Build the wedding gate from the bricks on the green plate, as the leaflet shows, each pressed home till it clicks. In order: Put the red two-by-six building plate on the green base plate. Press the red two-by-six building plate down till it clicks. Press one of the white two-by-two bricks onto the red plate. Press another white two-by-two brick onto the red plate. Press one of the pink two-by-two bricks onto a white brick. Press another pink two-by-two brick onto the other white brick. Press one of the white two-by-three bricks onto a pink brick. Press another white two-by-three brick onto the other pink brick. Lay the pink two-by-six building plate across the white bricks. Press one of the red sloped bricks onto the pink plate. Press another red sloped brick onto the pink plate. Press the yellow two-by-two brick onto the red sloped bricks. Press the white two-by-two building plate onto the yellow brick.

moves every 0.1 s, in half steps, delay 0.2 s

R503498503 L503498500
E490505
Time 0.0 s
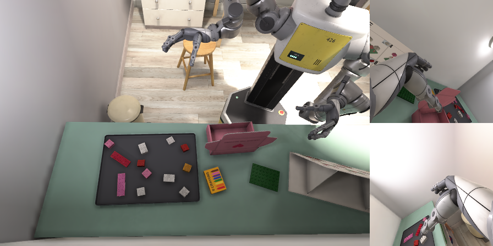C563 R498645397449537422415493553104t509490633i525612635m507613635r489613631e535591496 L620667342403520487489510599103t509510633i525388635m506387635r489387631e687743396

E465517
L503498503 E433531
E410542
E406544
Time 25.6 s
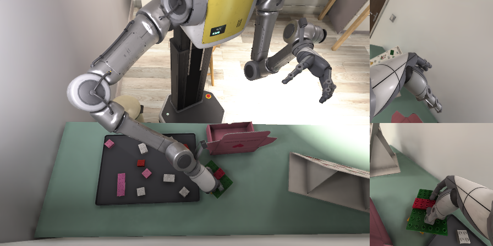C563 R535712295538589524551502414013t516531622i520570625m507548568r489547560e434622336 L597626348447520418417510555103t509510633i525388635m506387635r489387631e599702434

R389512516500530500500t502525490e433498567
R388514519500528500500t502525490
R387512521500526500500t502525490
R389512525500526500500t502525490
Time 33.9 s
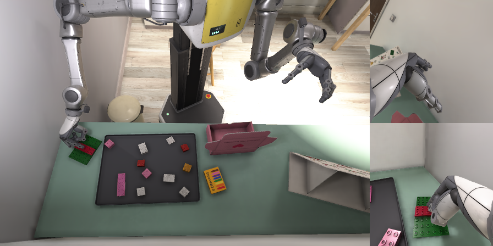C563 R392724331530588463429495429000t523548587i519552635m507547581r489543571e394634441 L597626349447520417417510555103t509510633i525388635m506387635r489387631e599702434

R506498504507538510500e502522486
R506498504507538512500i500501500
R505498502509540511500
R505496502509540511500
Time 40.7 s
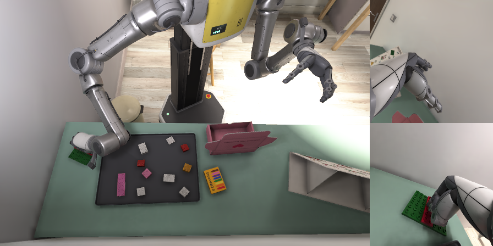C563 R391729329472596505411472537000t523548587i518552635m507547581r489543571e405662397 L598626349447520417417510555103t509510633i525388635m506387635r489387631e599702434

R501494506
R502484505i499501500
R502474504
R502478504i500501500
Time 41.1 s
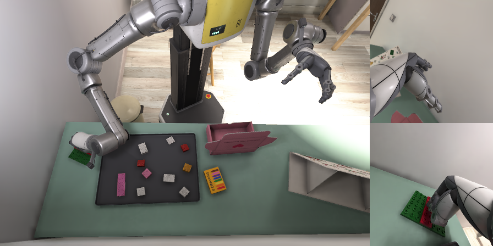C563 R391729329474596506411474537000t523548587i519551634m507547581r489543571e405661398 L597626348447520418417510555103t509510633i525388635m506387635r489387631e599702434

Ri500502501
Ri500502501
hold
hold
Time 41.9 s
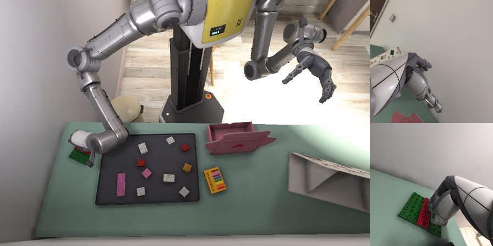C563 R392726330474596506411474537000t523548587i519552635m507547581r489543571e404660399 L597626348447520418417510555103t509510633i525388635m506387635r489387631e599702434

R499516503
R501516502
R501522502
R501530502
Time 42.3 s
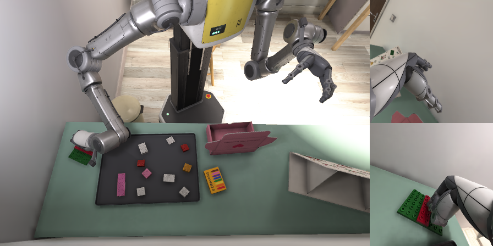C563 R392729331474596506411473537000t523548587i519552635m507547581r489543571e404661399 L598626349447520417417510555103t509510633i525388635m506387635r489387631e599702434

R499536503i500499500
R497540503
hold
hold
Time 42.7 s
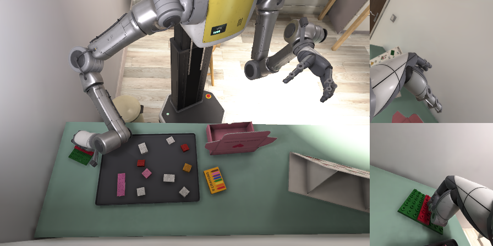C563 R392729331472596506411472537000t523548587i518553635m507547581r489543571e405662398 L598626349447520417417510555103t509510633i525388635m506387635r489387631e599702434

Ri500498499
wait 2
R497520503
R497504503
R497498503e495490502
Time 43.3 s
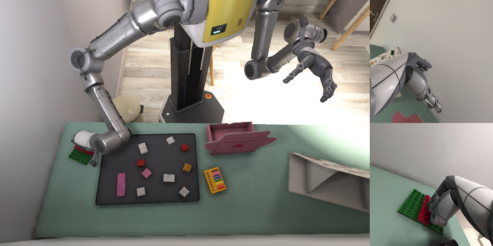C563 R392729331472596506411472537000t523548587i518552634m507547581r489543571e405662398 L598626349447520417417510555103t509510633i525388635m506387635r489387631e599702434

R499496503i500499500
R503494503i500499500
R503494503i500501500
R502488504
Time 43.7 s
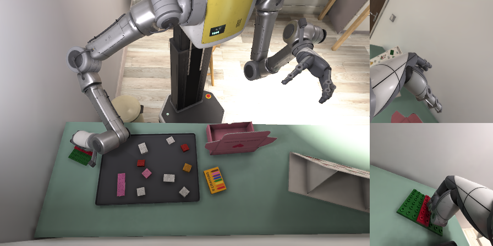C563 R391729331474596506411474536000t522548587i519550634m507547581r489543571e404661399 L597626348447520418417510555103t509510633i525388635m506387635r489387631e599702434

R503482501i500502501
R507472497498496501500
R512466493496492500500
R514470492496492500500
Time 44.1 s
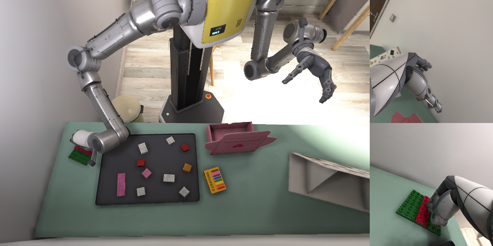C563 R392727331475597506411474536000t523548587i519551634m507547581r489543571e404660399 L597626348447520417417510555103t509510633i525388635m506387635r489387631e599702434

R512482493496494500500
R508492494
hold
hold
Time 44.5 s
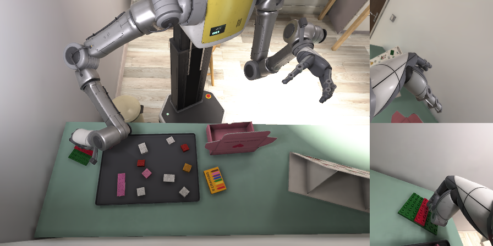C563 R394722329474597502409475533000t523548587i519552635m507547581r489543571e402658400 L597626349447520417417510555103t509510633i525388635m506387635r489387631e599702434

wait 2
Rt499500509i498509503
Rt496493530i497529505
Rt491469545i497547502
Rt488450538i499545499
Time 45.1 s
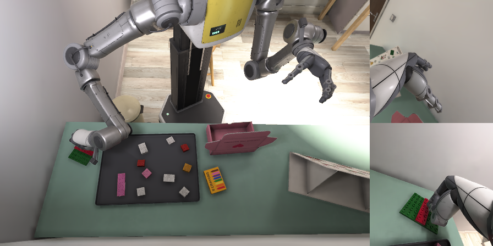C563 R395722328474597502409475532000t522548588i519553635m507547581r489543571e402658400 L597626348447520417417510555103t509510633i525388635m506387635r489387631e599702434

Rt490450518i500534495
Rt495470501
Rt498487497
hold
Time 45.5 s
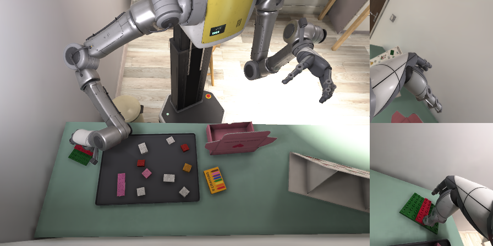C563 R395722328474597502409475532057t511503636i516605636m507547581r489543571e402658400 L597626348447520417417510555103t509510633i525388635m506387635r489387631e599702434

hold
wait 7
Rt500502501i500497501
R507498497497496499500t501506501i500492501
R517496490493492499500t501509501i500489501
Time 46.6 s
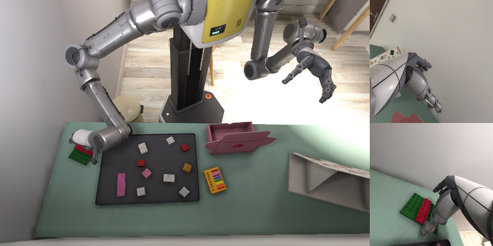C563 R395722328474597502409475532074t509490633i516612634m507547581r489543571e402658400 L597626348447520417417510555103t509510633i525388635m506387635r489387631e599702434

R537496475488484499500t501510500i500489500e500498491
R557496460486478498500t501507500i500490500e505502482
R576496445481472495500i500490500e511508475
R586496438478468494500t500502498i500489500e515514474
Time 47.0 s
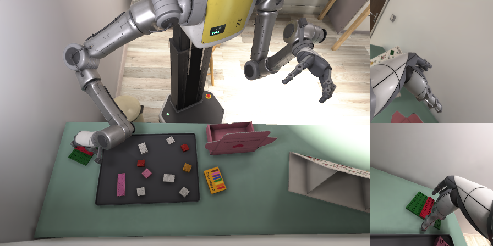C563 R400722324475597494406478526057t510501636i516599635m507547581r489543571e403658399 L597626349447520417417510555103t509510633i525388635m506387635r489387631e599702434

R593498437479466492500t501506500i500489500e517516473
R596500440480468489500t501509500i500495500e518518472
R597500442480470489500t502510500i500495500e520520471
R598500444482472488500t502511500i500497500e524524470
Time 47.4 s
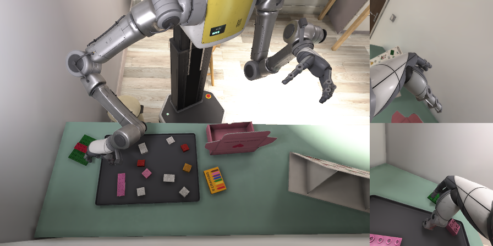C563 R418722311482596477402484508045t511505634i516586635m507547581r489543571e405660394 L597626348447520417417510555103t509510633i525388635m506387635r489387631e599702434

R600498445484476488500t501510500i500497500e531528467
R601494447485480487500t500506500i501491499m500500499r500500499e538530462
R599490447486484489500t499497500i500499500r500501500e542530457
R595490447488486488500t500498500e545530454
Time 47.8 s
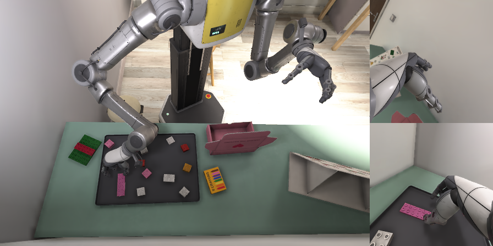C563 R438722298495593463401491491031t513518634i516582636m507547581r489543571e410665387 L597626348447520417417510555103t509510633i525388635m506387635r489387631e599702434

R583494455491490489500t500502500r500500501e543528459
R568500466494494492500t501512498i501490498m500500499r500500499e539524465
R547506477495496493500t500501500i500501500m500500501r500499500
R526510489t500502500i500499500m500500501
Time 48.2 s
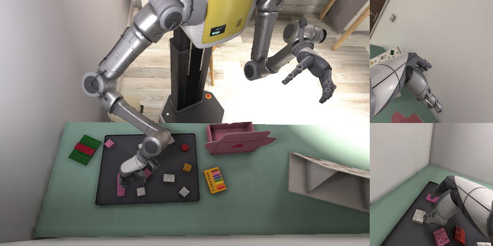C563 R457721287505590457401498484030t513518634i516581635m507547580r489544572e419671378 L597626348447520417417510555103t509510633i525388635m506387635r489387631e599702434

R510506498497498499500t499497501i499506501
hold
R501498502
hold
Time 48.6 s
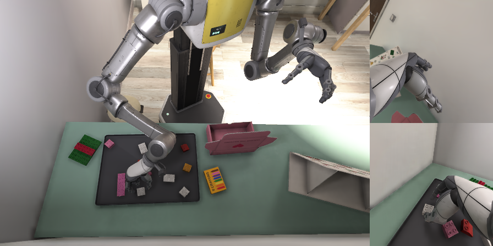C563 R462722285507589455402499482027t514521634i516580635m507547580r489543571e424674375 L597626348447520417417510555103t509510633i525388635m506387635r489387631e599702434

R501500502t500503500i500498500
R498512501t501506500i500495500
R498526501t501506500i500494500
R498530501499500498500t501505500i500494500
R498526501t501504500i500494500
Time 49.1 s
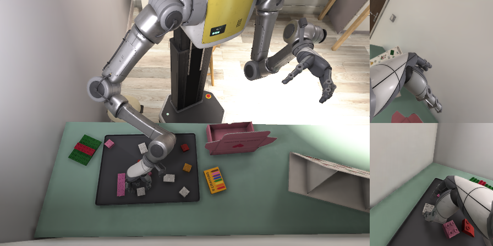C563 R462724284507589455402499482023t514524634i516578636m507547580r489543571e424674376 L597626348447520417417510555103t509510633i525388635m506387635r489387631e599702434

R501518502t501504500i500494500
R502510504t501504500i500494500
Rt500505499i500493498m500500499
Rt502518495i503480494m500500497r500501497
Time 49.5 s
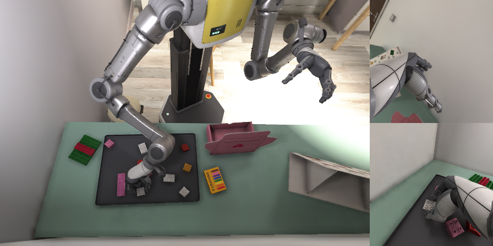C563 R462730284508589455402500482016t515528634i516573636m507547580r489543571e425676377 L597626348447520417417510555103t509510633i525388635m506387635r489387631e599702434

Rt503531489i505469487m500500496r500500497
Rt504534486i506467485r500500497
R501496502t504535486i506466485m500500497r500500497
R499486503t503535486m500500497r500500497
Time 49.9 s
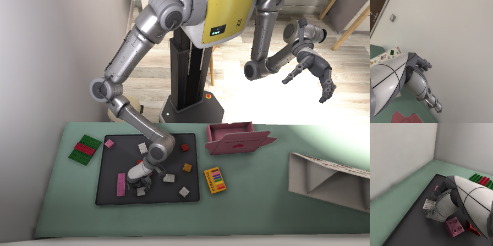C563 R462730284508589455402500482014t515529634i516571635m507547577r489543569e425677377 L597626348447520417417510555103t509510633i525388635m506387635r489387631e599702434

R495474504500502500500t504534486m500500497r500500497e492488492
R479460512500506500500t504534486m500500497r500501497e482480499
R461452521502512499500t504534486m500500497r500501497e474476509
R435460535503516501500t504534486m500500497r500501497e464476527
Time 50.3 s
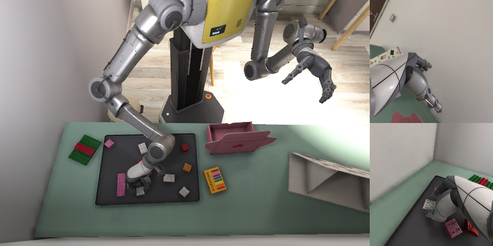C563 R461727285508589455401500483013t515530634i517571635m507547574r489543565e424676377 L597626348447520417417510555103t509510633i525388635m506387635r489387631e599702434

R416476543503520501500t504534486m500500497r500501497e458478538
R405492548501522502500t504534486m500500497e457480547
R404500549500524500500t504534487m500501498r500501499e464482551
R404502551500524500500t504534487m500501498r500502499e468482551
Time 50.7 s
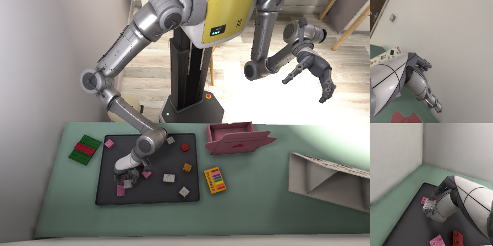C563 R446720292503590456400500495013t515530634i517571635m507547570r489545561e417671382 L597626349447520418417510555103t509510633i525388635m506387635r489387631e599702434

R404502551503526501500t504534486e471482548
R404502551501526502500t504534486e473484547
R405500548500526500500t504534486e479490551
R405498548498526501500t504534486e494512560
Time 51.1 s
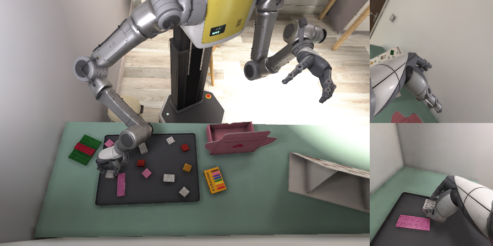C563 R426721301495590457401500512014t515530634i517571635m507548568r489547560e409667393 L597626349447520418417510555103t509510633i525388635m506387635r489387631e599702434

R406498550499524503500t504534486e497512558
R408500549499524503500t504534486e492502552
R413502545498522501500t504534486
R427510539498518501500t504534486e506518539
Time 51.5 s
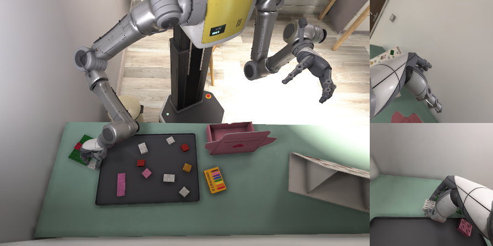C563 R406721311488590457404501529014t515530634i517571635m507548568r489547560e406667405 L597626348447520418417510555103t509510633i525388635m506387635r489387631e599702434

R444516531499514503500t504534486e516528532
R468520521499510503500t504534486e514522518
R483518512t504534486
Rt504534486
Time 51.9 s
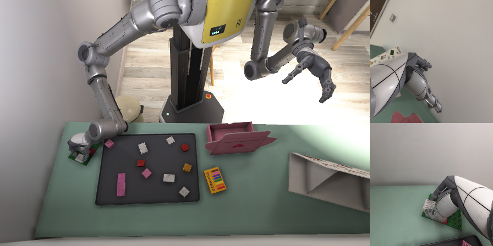C563 R392724318483589459408501540014t515530634i517571635m507548568r489547560e407669414 L597626348447520417417510555103t509510633i525388635m506387635r489387631e599702434

R501502502t504534486
Rt504534486
Rt504534486
R501498502t504534486
R500502500498502501500t504534486
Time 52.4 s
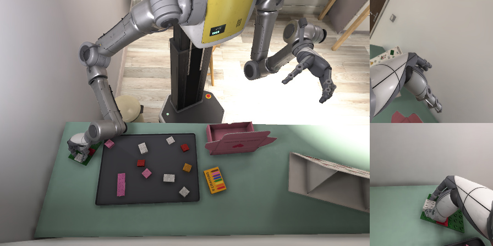C563 R391726319482589459409500541014t515530634i517571635m507548568r489547560e408670415 L597626348447520417417510555103t509510633i525388635m506387635r489387631e599702434

R500506500497504499500t504534486
R500508500t504534486
R501508502t504534486
R499506503t504534486
Rt504534486
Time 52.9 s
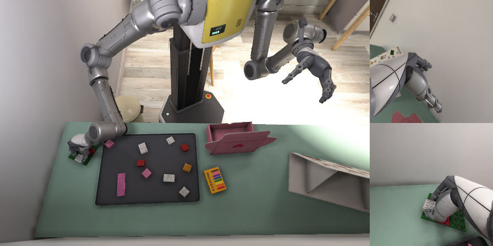C563 R391728318481589458410501543014t515530634i517571635m507548568r489547560e409671414 L597626348447520417417510555103t509510633i525388635m506387635r489387631e599702434

Rt503534487
Rt503534487
Rt503534487
R501504502t503534487
R501510502t503534487e512518501
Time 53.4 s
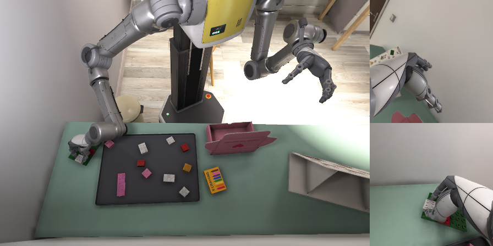C563 R391729318481589458410501543014t515530634i517571635m507548568r489547560e409672414 L597626349447520417417510555103t509510633i525388635m506387635r489387631e599702434

R502514504t503534487e519526503
R500520504t503534487e521526502
R499522503t503534487e515518500
R499522503502500499500t503534487
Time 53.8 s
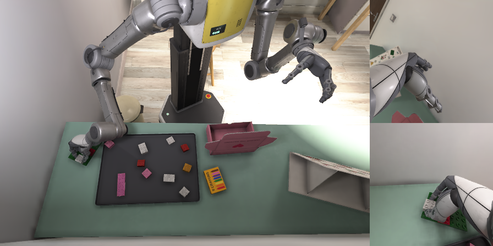C563 R391729319481589458410501543014t515530634i517571635m507548568r489547560e410674415 L598626349447520417417510555103t509510633i525388635m506387635r489387631e599702434

Rt504534487
Rt504534487
Rt504534487
Rt504534487
R499518503t503526491i504474490
R499510503t501509498i501491498
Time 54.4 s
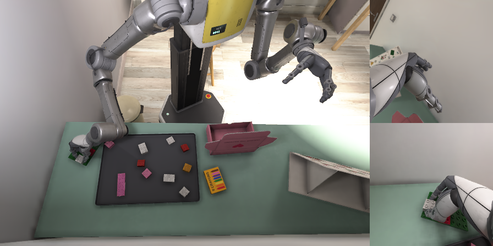C563 R391730318481588457409501542014t515530634i517571635m507548568r489547560e412676415 L598626349447520417417510555103t509510633i525388635m506387635r489387631e599702434

R499500503t500499500i499500500
R499498503i499500500
R501496502i500501500
Rt500500499
R502492504t500498500i500503500
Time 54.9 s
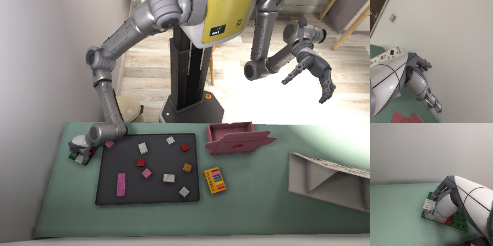C563 R391730318481589458410501543017t515527634i517572635m507548568r489547560e412676415 L597626348447520418417510555103t509510633i525388635m506387635r489387631e599702434

R503482503500498500500t499494500i500507500m500499504r500499503
R507470501500496500500t499493501i499508500m500499506r500497507
R528458494498488501500t499496500i499504500m500500507r500497507e487484501
R552452488498480501500i499501500m500500507r500498507e487482499
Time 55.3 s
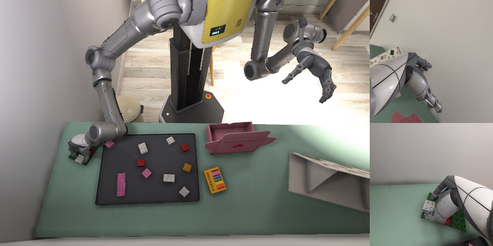C563 R391728318482589458409501542023t514524634i517577636m507548570r489546562e411675415 L597626348447520417417510555103t509510633i525388635m506387635r489387631e599702434

R579460481498472501500m500500506r500499505e492490492
R599476476498468501500m500499505e502502486
R608490472496468502500e508508479
R610498471496468500500e510510474
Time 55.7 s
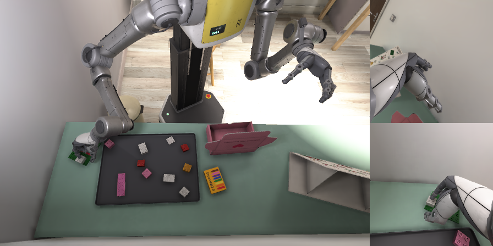C563 R403720315488588455404501528026t514521634i516580636m507547578r489543570e409672415 L597626349447520417417510555103t509510633i525388635m506387635r489387631e599702434

R610502471497466499500
R610502471497466499500
R610502471497468499500e519516463
R610500471497468499500e520514461
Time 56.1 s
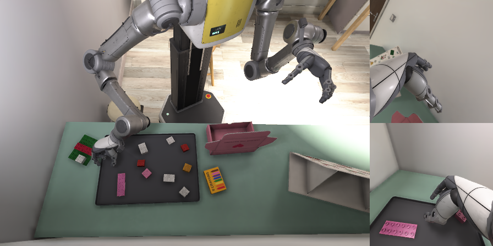C563 R426720309498588452400500505026t514521634i516580636m507547580r489543571e411675410 L597626348447520417417510555103t509510633i525388635m506387635r489387631e599702434

R607498470497466499500e519512459
R607498470497466497500e522514460
R610498471497466497500e524514456
R610496471497466499500e527512453
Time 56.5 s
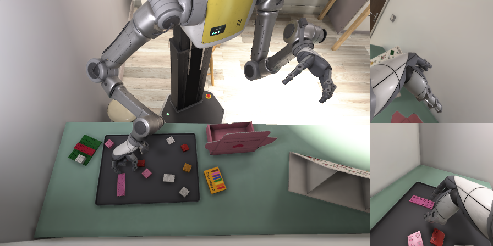C563 R449720302509587451402500482026t514521634i516580636m507547580r489543571e416678402 L597626348447520417417510555103t509510633i525388635m506387635r489387631e599702434

R610496471497466499500e529512452
R609494469497466497500e531512451
R609496469497466497500e533510451
R607496470497466497500e535510450
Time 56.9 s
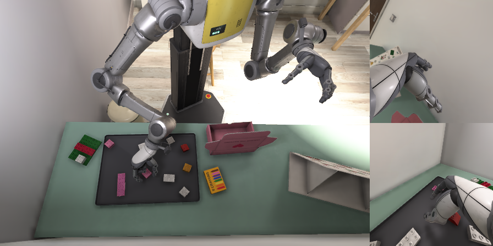C563 R472720296520586453408499460026t514521634i516580636m507547580r489543571e421681393 L597626348447520417417510555103t509510633i525388635m506387635r489387631e599702434

R605498471497466497500e537508451
R603500472497468497500e538508453
R590502476498472496500
R573506481499478498500
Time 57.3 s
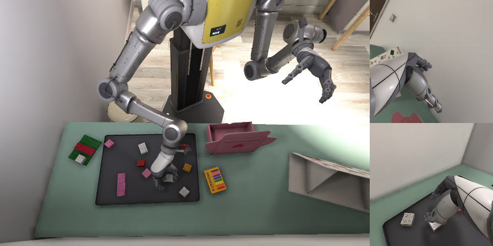C563 R494720290532585457420499440026t514521634i516580636m507547580r489543571e429683383 L597626348447520417417510555103t509510633i525388635m506387635r489387631e599702434

R547510488499484498500
R526512495499490498500
R511508500
hold
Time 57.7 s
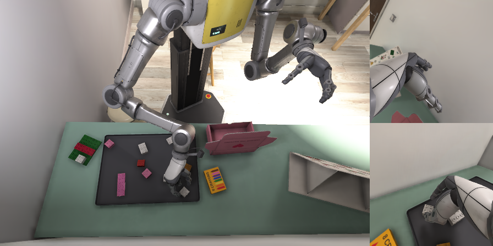C563 R508722286538584462430500429026t514521634i516580636m507547580r489543571e435685376 L597626348447520417417510555103t509510633i525388635m506387635r489387631e599702434

hold
hold
R500508500
R499518498
R499526498
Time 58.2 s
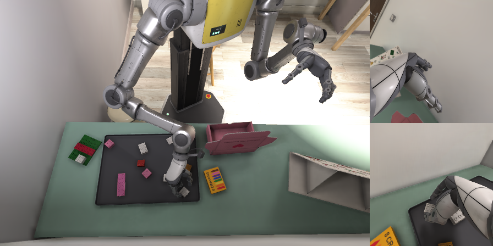C563 R508723286539584462430500428026t514521634i516580636m507547580r489543571e436685376 L597626348447520417417510555103t509510633i525388635m506387635r489387631e599702434

R500528500e503504503
R501524502
R502516504
R502506504
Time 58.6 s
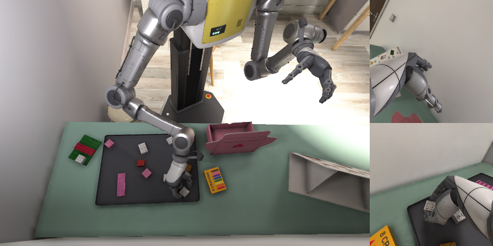C563 R508728285539584462430500428026t514521634i516580636m507547580r489543571e437686377 L597626348447520417417510555103t509510633i525388635m506387635r489387631e599702434

R499500503
hold
hold
R501498502t500501501i500498500
